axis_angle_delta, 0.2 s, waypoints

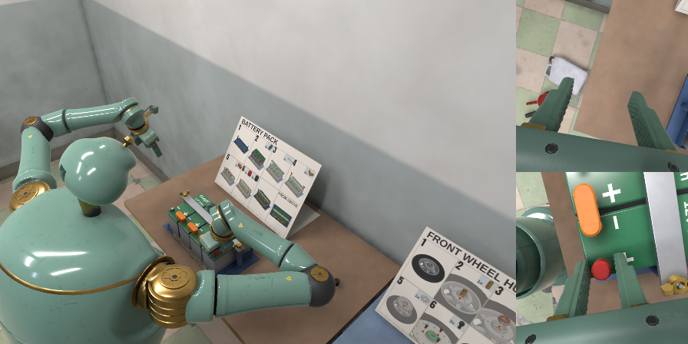R 373 -124 893, 8 29 -95, 96 -26 0, 27. L 563 317 990, 34 5 -94, -17 -98 -12, 60. Base. Camera -185 -624 1800, 66 42 -62, 55 -84 2

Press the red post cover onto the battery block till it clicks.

right position: -0.1 0.0 1.5; rotation: -0.16 0.16 0.97 0.5; gripper: 2.7
left position: 0.0 0.1 0.0; rotation: -0.95 0.10 -0.30 0.5
base: 0.0 -0.1 0.0
